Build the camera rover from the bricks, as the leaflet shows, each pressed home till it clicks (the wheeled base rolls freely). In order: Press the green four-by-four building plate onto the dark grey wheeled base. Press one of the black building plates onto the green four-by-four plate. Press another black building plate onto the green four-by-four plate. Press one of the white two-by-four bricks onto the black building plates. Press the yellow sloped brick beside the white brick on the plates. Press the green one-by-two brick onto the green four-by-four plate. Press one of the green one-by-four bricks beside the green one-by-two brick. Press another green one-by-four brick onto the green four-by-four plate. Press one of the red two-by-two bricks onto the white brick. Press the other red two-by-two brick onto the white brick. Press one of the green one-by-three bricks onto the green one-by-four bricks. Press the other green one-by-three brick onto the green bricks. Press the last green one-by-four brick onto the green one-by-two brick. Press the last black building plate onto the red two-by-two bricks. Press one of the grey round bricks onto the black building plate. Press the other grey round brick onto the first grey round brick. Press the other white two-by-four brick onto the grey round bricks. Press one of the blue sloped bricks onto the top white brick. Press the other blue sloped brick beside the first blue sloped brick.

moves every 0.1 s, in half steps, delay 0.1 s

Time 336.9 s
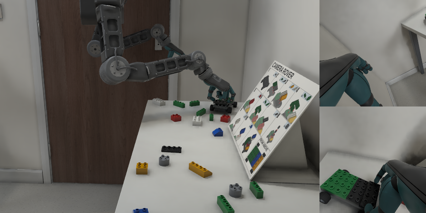C517 R570598605514596525591498458035t515512613i516581614m506544566r490542559e459559564 L524581715500600500400500494096t515512623i521394624m504394625r487393622e414556728

R501506502499498498500
hold
hold
hold
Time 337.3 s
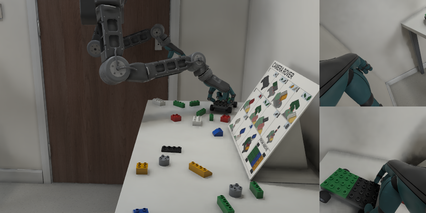C517 R571599606514596524591497458036t515512613i515581613m506544566r490542559e459559564 L524581715500600500400500494096t515512623i521394624m504394625r487393622e414556728

hold
R496512500t500507499i501495499
R494522500t500508499i501493499m500500498r500500499
R491532499i501493498r500500498
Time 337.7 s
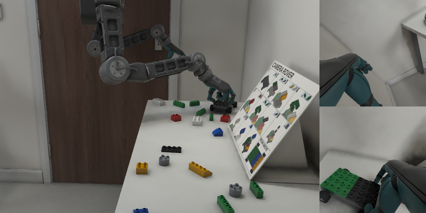C517 R571599606515596525591497458036t515512612i516581613m506544566r490542559e459559564 L524581715500600500400500494096t515512623i521394624m504394625r487393622e414556728

R489538498m500500497
R487538499i500493499r500501498
R487532499t499508500i500494500
R491522499t498505501i499496501m500500501r500500501
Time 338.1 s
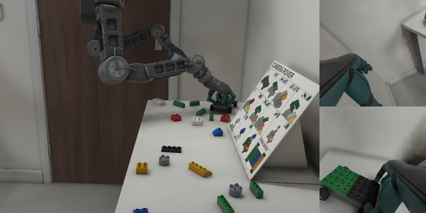C517 R571601606516596525591496459036t517512611i516581612m506545563r490543557e457559564 L525581715500600500400500494096t515512623i521394624m504394625r487393622e413556728

R496512501
R504494505t499504499i500494499m500500503r500499502
R509482501t500503499m500500502
Rt500503499i500497499m500500501
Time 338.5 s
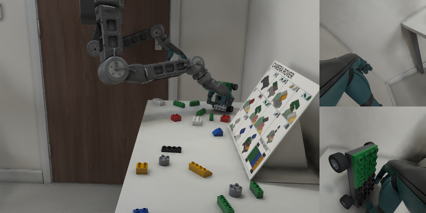C517 R570603606514596524591497458029t515517612i516577612m506544565r490543557e458559564 L524581715500600500400500494096t515512623i521394624m504394625r487393622e414557728

R500496500t500500496i500501496m500499509r500498508
Rt501499496i500501496
Rt501499497i499506501
Rt501502499
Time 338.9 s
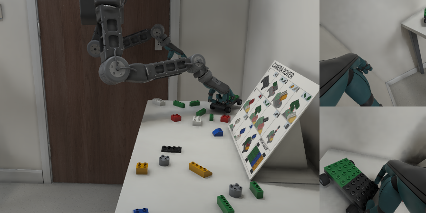C517 R570601606514596524591497458027t516518608i516576608m506543573r490540564e458559564 L524581715500600500400500494096t515512623i521394624m504394625r487393622e414556728

Rt501505499
hold
R498506501
R496516500
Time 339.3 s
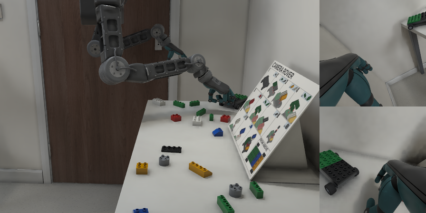C517 R571601606514596524591497458026t517522606i515581611m506543574r490540566e458559564 L524581715500600500400500494096t515512623i521394624m504394625r487393622e414556728

R491524499
R490526497t499497500i500499500e494498496
R493520498t499500500i501495499m500500498r500500499
Rt500501500i501495496m499500500r500500501
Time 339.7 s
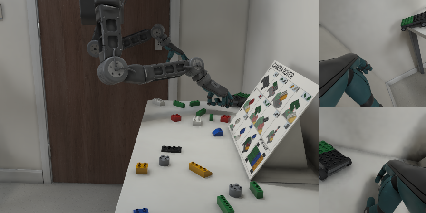C517 R569605606514596524591497458025t517522606i515581611m506543574r490540566e457559564 L524581715500600500400500494096t515512623i521394624m504394625r487393622e414556728

R502496499m500500501
R507484502i500498498m500500501r500500501
R509478501i501495499
R509478501i501495500
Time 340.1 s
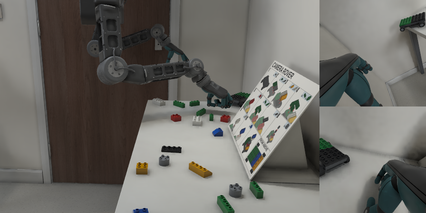C517 R569605606514596524591497458022t517523606i516576608m506543575r490540567e457559564 L524581715500600500400500494096t515512623i521394624m504394625r487393622e413556728

R504486500t500499500i501495500
R502494499t499496500i500495500
Ri500495500
Ri500495500
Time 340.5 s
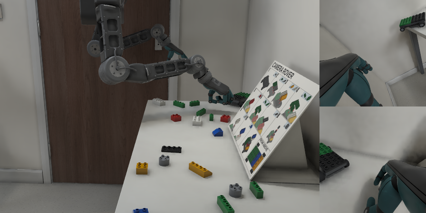C517 R570602606514596524591497458020t517522606i517569608m506543574r490540567e458559564 L524581715500600500400500494096t515512623i521394624m504394625r487393622e413556728

Ri501495500
Ri500495500
Ri500495500
Ri500495500
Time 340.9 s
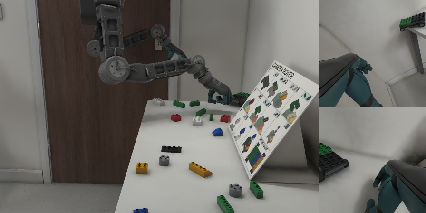C517 R570602606514596524591497458019t516519606i518563608m506543574r490540567e458559564 L524581715500600500400500494096t515512623i521394624m504394625r487393622e413556728

Ri500495500
Ri500495500
Ri500495500
Ri501495500
